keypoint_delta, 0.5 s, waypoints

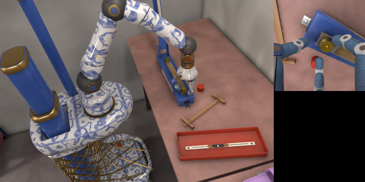R 127 801 774, 0 100 0, -22 0 98, 47, tips 0 -30 146, 31 16 148, -25 14 146. Camera 1662, -10 71 70, 99 15 0

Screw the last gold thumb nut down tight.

R495501502498499507502500491t500504500i495499499m504498500
